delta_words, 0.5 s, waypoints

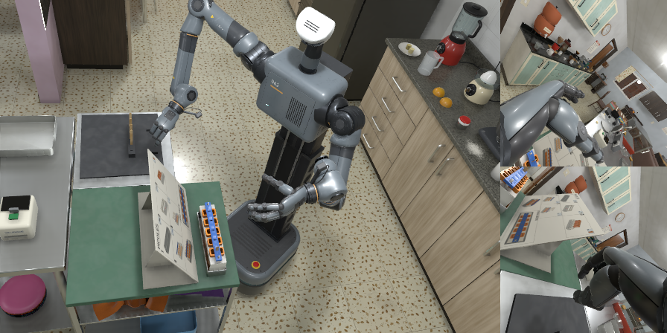R -155 1298 1219, -43 88 -22, -26 -35 -90, 12, tips 17 26 123, 25 66 125, 6 43 75, -13 40 67. L 195 987 764, -92 16 35, 33 -14 93, 96, tips 17 13 122, 29 -106 123, 6 -107 125, -18 -107 121. Base. Camera 2351, 13 75 65, 99 -17 0

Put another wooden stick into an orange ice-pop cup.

R left 109 down 13 away 92 tipnear 1 tipleft 4 open 1t500500500i500500500m500500500r500500500 L down 1 near 1 tipaway 0 B500500500
